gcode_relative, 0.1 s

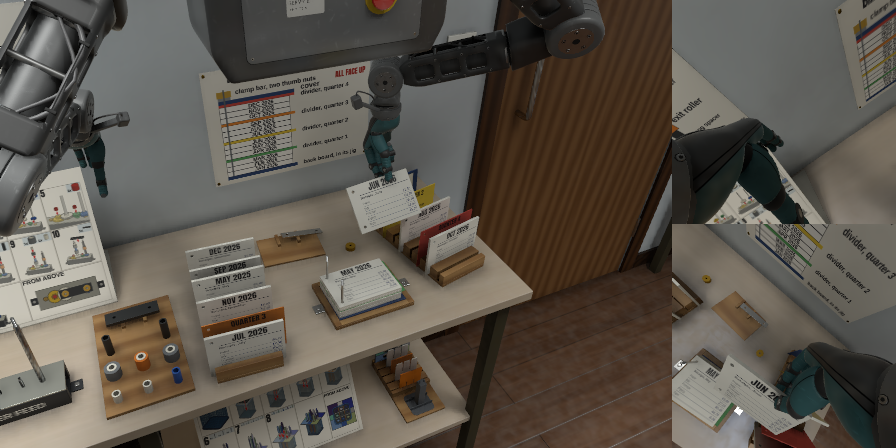R 165 -226 218, -62 -6 -78, 78 4 -62, 0, tips 15 39 124, 23 55 125, 6 54 125, -10 42 56. L 284 348 295, 0 0 -100, -100 0 0, 96, tips 15 12 123, 21 -106 124, 4 -106 125, -13 -107 122. Base. Camera -777 295 915, 73 -31 -61, -39 -92 0

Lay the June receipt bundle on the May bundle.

T1 G91 G1 X-6.1 Y7.6 Z-3.8 A-0.7 B4.1 C-0.5 S0.0
